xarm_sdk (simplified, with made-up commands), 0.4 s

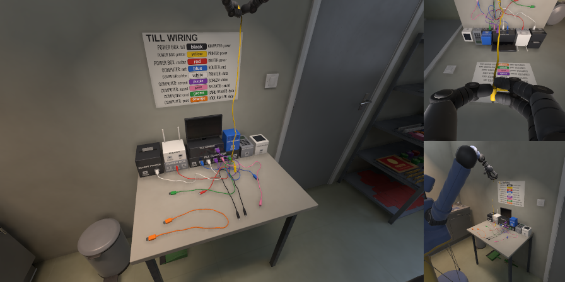R 739 -303 1556, 64 -5 -77, 7 100 -1, 2, tips 0 -14 159, 15 8 161, -15 12 161. Base. Head -17 32. Camera 141 -33 1501, 81 -24 -54, -29 -96 0
arm.set_servo_cartesian([738.9, -303.4, 1555.6, -179.5, 40.1, 176.4])
arm.set_gripper_position(9)
arm.move_thumb(0.0, -14.1, 159.3)
arm.move_index(15.2, 7.8, 160.8)
arm.move_middle(-15.2, 12.1, 161.0)
base.move(0.0, 0.0, 0.0)
head.move(-17.0, 32.1)

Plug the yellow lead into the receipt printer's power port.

arm.set_servo_cartesian([668.2, -245.2, 1553.3, -179.6, 39.6, 178.5])
arm.set_gripper_position(2)
arm.move_thumb(0.0, 0.8, 149.3)
arm.move_index(15.2, -5.1, 152.6)
arm.move_middle(-15.2, -0.9, 153.7)
